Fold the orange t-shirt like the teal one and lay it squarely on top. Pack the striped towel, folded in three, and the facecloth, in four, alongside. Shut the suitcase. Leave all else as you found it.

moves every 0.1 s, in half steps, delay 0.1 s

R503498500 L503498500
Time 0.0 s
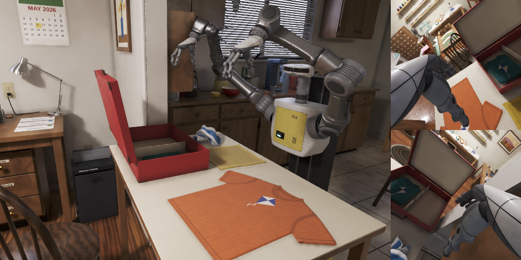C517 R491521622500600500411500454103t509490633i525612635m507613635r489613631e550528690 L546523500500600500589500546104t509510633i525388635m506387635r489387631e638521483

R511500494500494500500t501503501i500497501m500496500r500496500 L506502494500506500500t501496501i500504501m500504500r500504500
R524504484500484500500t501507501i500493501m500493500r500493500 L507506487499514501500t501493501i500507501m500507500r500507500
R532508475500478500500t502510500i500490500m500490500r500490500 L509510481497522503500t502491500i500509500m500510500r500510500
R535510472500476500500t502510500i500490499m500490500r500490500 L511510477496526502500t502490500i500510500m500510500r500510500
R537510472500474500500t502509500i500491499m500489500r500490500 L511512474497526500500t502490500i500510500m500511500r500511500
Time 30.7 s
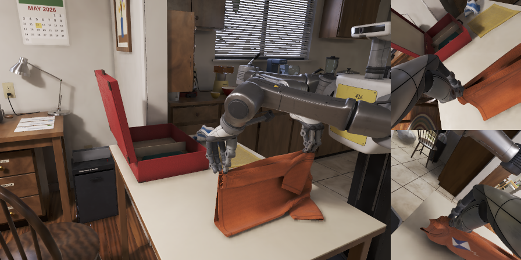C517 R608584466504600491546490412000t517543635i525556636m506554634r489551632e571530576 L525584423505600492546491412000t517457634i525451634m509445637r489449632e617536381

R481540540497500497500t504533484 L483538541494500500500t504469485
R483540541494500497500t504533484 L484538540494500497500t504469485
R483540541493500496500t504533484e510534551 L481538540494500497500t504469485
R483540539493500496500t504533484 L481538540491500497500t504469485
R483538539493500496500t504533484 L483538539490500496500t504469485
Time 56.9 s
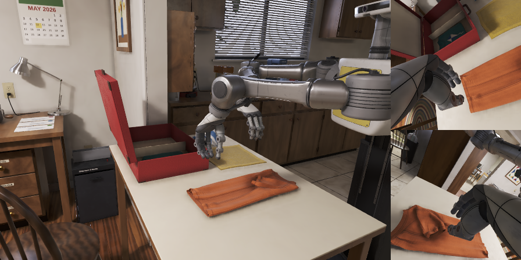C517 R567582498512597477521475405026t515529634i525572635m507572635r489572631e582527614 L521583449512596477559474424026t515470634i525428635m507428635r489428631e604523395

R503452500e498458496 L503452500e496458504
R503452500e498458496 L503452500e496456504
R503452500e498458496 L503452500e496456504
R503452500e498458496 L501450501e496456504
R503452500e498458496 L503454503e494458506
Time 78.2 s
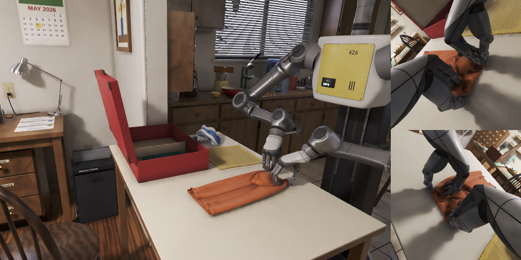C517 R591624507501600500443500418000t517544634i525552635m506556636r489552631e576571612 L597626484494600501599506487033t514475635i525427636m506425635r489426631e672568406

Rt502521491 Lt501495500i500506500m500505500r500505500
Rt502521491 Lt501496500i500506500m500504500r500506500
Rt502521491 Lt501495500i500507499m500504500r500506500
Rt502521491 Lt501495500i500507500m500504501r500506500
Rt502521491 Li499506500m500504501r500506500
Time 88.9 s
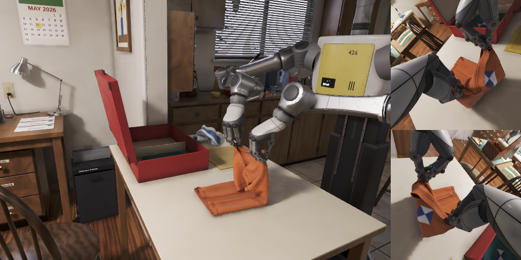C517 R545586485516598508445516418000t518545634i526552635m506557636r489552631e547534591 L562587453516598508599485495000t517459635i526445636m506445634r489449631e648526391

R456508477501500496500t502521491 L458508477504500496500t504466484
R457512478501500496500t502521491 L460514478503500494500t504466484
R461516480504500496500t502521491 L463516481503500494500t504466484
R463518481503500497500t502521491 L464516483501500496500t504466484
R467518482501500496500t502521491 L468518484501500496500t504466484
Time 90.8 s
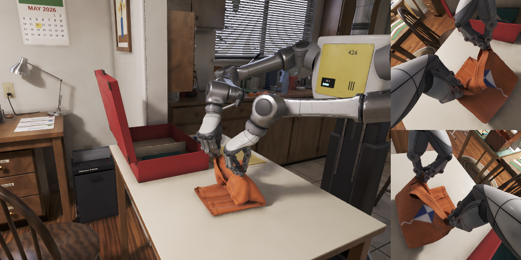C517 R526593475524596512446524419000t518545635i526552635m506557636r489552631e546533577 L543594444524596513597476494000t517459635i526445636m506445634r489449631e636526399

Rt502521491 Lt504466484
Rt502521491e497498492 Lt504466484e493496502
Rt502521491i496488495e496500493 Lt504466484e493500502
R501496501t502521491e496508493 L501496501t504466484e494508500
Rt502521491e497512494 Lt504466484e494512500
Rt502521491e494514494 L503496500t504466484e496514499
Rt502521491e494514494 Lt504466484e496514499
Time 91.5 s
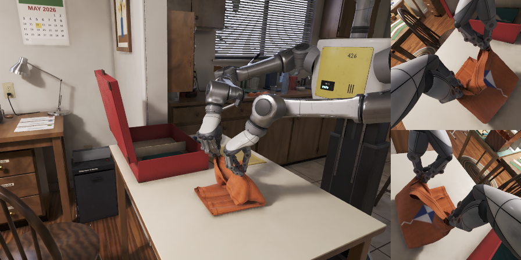C517 R526593475524596512446524419000t518545635i525552635m506557636r489552631e545534578 L543594444524596513597476494000t517459635i526445636m506445634r489449631e636527398

Rt502521491e494518494 Lt504466484e496516499
Rt502521491e494518494 Lt504466484e494516500
Rt502521491e494518494 Lt504466484e494520500
Rt502521491e496518493 Lt504467484e494518500
Rt502521491e496518493 Lt504467484e494516500
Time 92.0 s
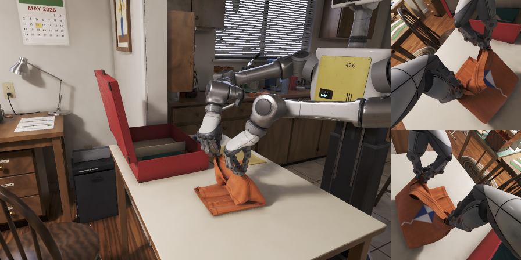C517 R526593475524596512446524419000t518545634i525552635m506557636r489552631e543539578 L543594444524596513597476494000t517458635i526445636m506445634r489449631e636531397

Rt502521491e496518493 Lt504467484e494518500
Rt502521491e496518493 Lt504467484e494520500
Rt502521491e496518493 Lt504467484e493518502
Rt502521491e496518493 Lt504467484e493518502
Rt502521491e497520492 Lt504467484e493520502
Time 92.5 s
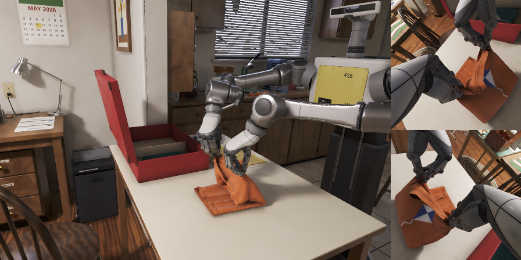C517 R526593475524596512446524419000t518545634i525552635m506557636r489552631e542543578 L543594444524596513597476494000t517458635i526445636m506445634r489449631e636535396

Rt502521491e497518492 Lt504467484e494518503
R503498500t502521491e497516492 Lt504467484e494516503
Rt502521491e497516492 Lt504467484e494516503
Rt502521491e498514493 L501500501t504467484e494514503
Rt502521491e498508493 Lt504467484e494510503
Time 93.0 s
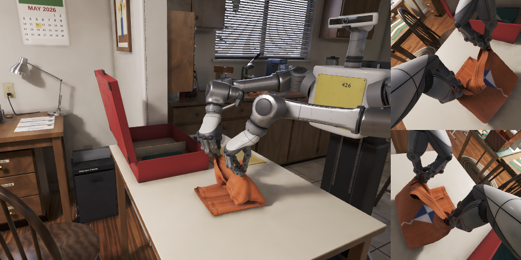C517 R526593475524596512446524419000t518545634i525552635m506557636r489552631e541548578 L543594444524596513597476494000t517458635i526445636m506445634r489449631e636539395

Rt502521491 Lt504467484
Rt502521491 Lt504467484
Rt502521491 Lt504467484
Rt502521492 Lt504467484
Rt502521492 Lt504467484
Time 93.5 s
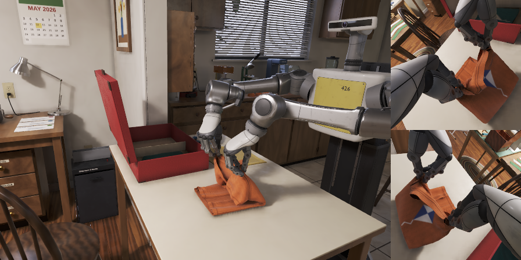C517 R526593475524596512446524419000t518545634i525552635m506557636r489552631e541548578 L543594444524596513597476494000t517458635i526445636m506445634r489449631e636540395

Rt502521491 Lt504467484
Rt502521491 Lt504467484
R500502500501500499500t502521491 L500500500t504467484
R494508497503500497500t502521491 L493506496501500496500t504467484
R487512493503500494500t502521491 L487512490503500494500t504467484
R483516492504500493500t502521491 L483514489503500494500t504467484
R481518491504500493500t502521491 L481516488504498493500t504467484
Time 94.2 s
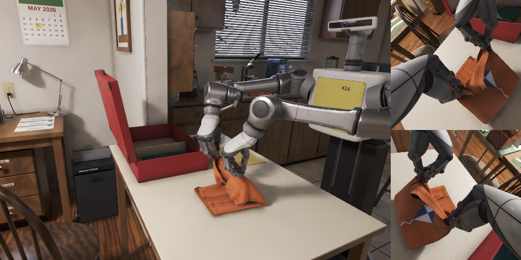C517 R525595474527595514447527420000t518545634i525552635m506557636r489552631e541549575 L542595443527595514596474493000t517458635i526445636m506445634r489449631e634541397

R483520489504500493500t502521491 L481518488504500493500t504467484
R481522491504500493500t502521491 L480520486504500493500t504467484
R481526491504500493500t502521491 L478524488503500491500t504467484
R480526489505500491500t502521491 L478526488504500490500t504467484
R481528488505500491500t502521491 L480526489504500490500t504467484
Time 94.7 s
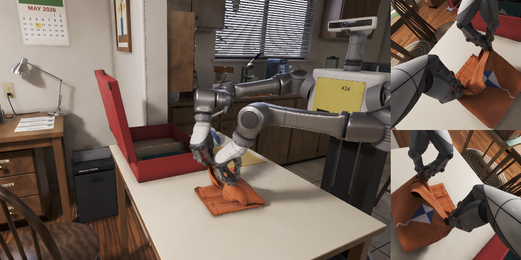C517 R519601472534592518449534421000t518545634i525552635m506557636r489552631e542551568 L536601439534592517594467492000t517458635i526445636m506445634r489449631e628544401

R483528489505502491500t502521491 L480526486505500491500t504467484
R484530491505502491500t502521491 L480528489504500493500t504467484
R486530492503500491500t502521492 L483530492503500491500t504467484
R487530493504500493500t502521492 L484530491503500491500t504467484
R487530493504500493500t502521491 L484528491504500493500t504467484
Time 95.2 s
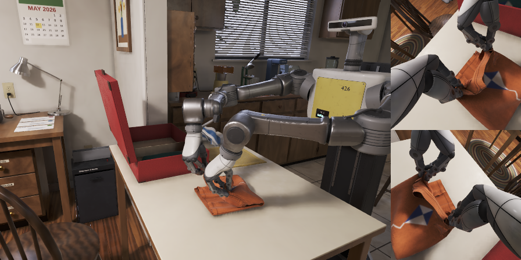C517 R514609469543588522453542423000t518545634i525552635m506557636r489552631e544553558 L530609436542588522591459491000t517458635i526445636m506445634r489449631e620547410

R490530493504500493500t502521491 L487528493504500493500t504467484
R491528495503500494500t502521491 L489528495503500491500t504467484
R491526495503500494500t502521491 L489526495501500493500t504467484
R493524496504500496500t502521491 L493524496503500494500t504467484
R496522499504500496500t502521491 L496522496501500496500t504467484
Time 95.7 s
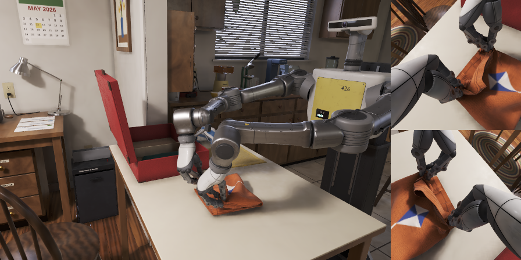C517 R511617467549584525456548424000t518545634i525552635m506557636r489552631e548556547 L526617434549584525587452489000t517458635i526445636m506445634r489449631e611551422

R499516499503500497500t502521491 L499518499501500496500t504467484
Rt502521491 Lt504467484
R503500503t502521491 Lt504467484
Rt502521491 L509496503t504467485
R506498503t502521491 L509498503499500501500t504467485
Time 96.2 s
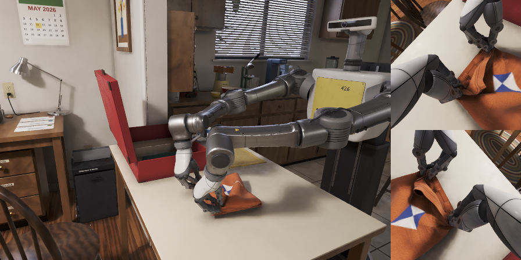C517 R510621466551582526457551425000t518545634i525552635m506556636r489552631e551556540 L524621433552581527586450488000t517458635i526445636m506445634r489449631e606552432

Rt502521491 Lt504467485
Rt502521491 Lt504467484
Rt502521492 Lt504467484
Rt502521492 Lt504467484
R506496503t502521491 Lt504467484
R507496504t502521491 Lt504467485
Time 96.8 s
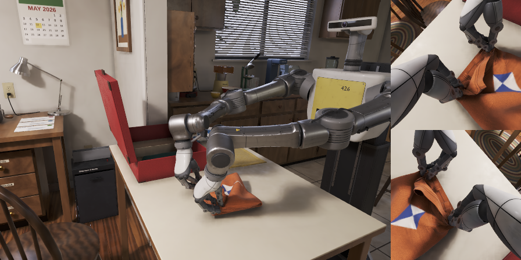C517 R510621466551582526457551425000t518545635i525552635m506556636r489552631e550556540 L525621433551582526586450488000t517458635i526445636m506445634r489449631e606552431

R507496504t502521491 Lt504467485
Rt502521491 Lt504467484
Rt502521491 Lt504467484
Rt502521491 Lt504467484
Rt502521491 Lt504467484
Rt502521491 Lt504467484
Rt502521491 Lt504467484
Rt502521491 Lt504467484
Rt502521491 Lt504467484
Rt502521491 Lt504467484
Rt502521492 Lt504467485
Rt501514494i499496498m500496497r500504501 Lt503476489i496514493m500501498r500496501
Rt499499498i500507500m500506499r500508500 Lt500494496i498499498m501492500r500492500
Rt498488499i500514501m500511499r500520502 Lt498509499i498493498m501487501r500479502
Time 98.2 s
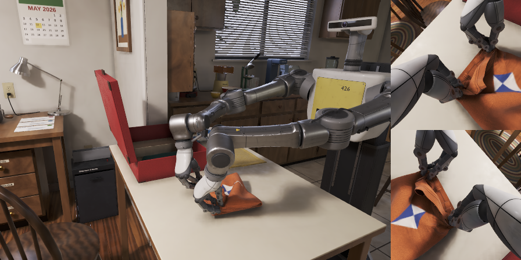C517 R510621466551582526457551425000t518545634i525552635m506557636r489552631e550556541 L525621433551582526586450488000t517458635i526444636m506445634r489448631e606552431

Rt497485501i500516501m500513500r500516501 Lt498514500i499485500m501486501r500485500
Rt498487501i500514500r500509499 Lt498515501i499486499m500490501r500490499
Ri500506499r500502499 Lt499507501i500492500m500496501
Rt500499500 Lt500501501i500499500r500499500
Rr500501500 Lt500498500
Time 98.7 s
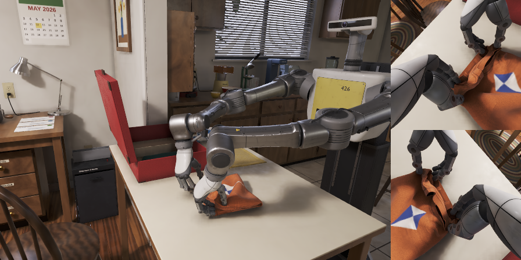C517 R510621466551582527457551425024t515531634i525571635m506571635r489570631e550556541 L525621433551582526586450488027t515471634i525428635m507429635r489429631e606552431

hold
Li500501500
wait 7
R499486501497500503500 L503484497499500504500
R492474500497500506500 L498472493497500506500
R489466500496500507500 L497466492496500507500
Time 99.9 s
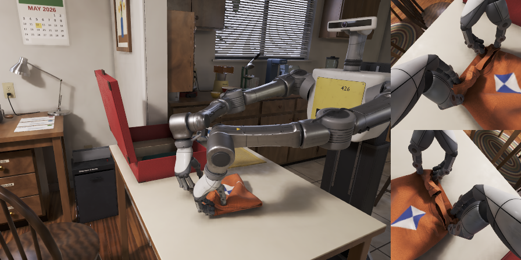C517 R509619466550583526457550425023t515531634i525571635m506571635r489571631e550556541 L524619432550583526587451489024t515469634i525429635m507429635r489429631e607552430

R492466500496500510500 L498466496496500510500
R496466504495500511500 L501466496495500511500
R502464504493500513500e485486533 L506464497493500513500e522482460
R503464506493500513500 L508464500493500513500
R506464508493500513500 L510464501493498513500
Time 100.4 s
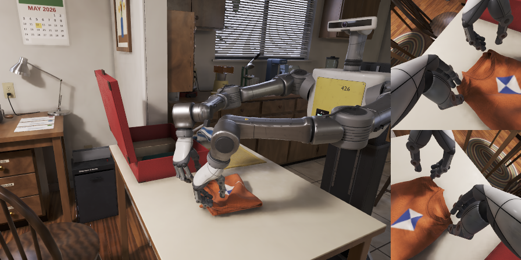C517 R507611466541588522452542423023t515531634i525571635m506571635r489571631e546553549 L522611431542588521591459491024t515469634i525429635m507429636r489429631e612548420

R509466508490500513500 L511466503493498516500
R507466507492500514500 L511466503493500516500
R509466508492500514500 L514466502493500513500
R512466511493500513500 L516464504493500513500
R515466514492500512500 L520466505495500514500
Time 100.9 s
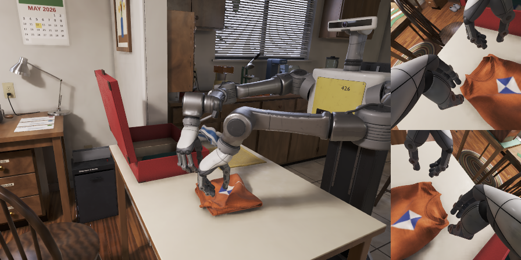C517 R508602467529594515447529420023t515531634i525571635m506571635r489571631e543550561 L524602431530594515595471494024t515469634i525430635m507429636r489429631e621544408

R517466517493500513500 L524468506495500514500
R520470519495500511500 L527470509495500511500
R522472518493500510500 L527470512495500509500
R520474516495500509500 L526474511495500509500
R519478515496500507500 L523478508496500507500
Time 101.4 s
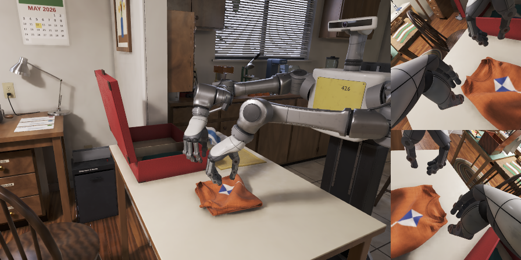C517 R512595471518598509444518419023t515531634i525571635m506571635r489571631e541549572 L530595432519598509598482495024t515469634i525430635m507429636r489429631e630541400

R512488511 L516488504499502504500e514492491
hold
R501498501500500500500 L501498501500500500500
L501500501
R501498501
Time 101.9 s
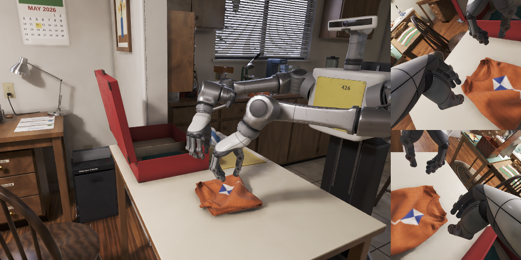C517 R514593473516598508444516419023t515531634i525571635m506571635r489571631e541548576 L532593433516598508599485495024t515469634i525430635m507429636r489429631e633539397

hold
hold
R500498500 L503496500
R499500499
hold
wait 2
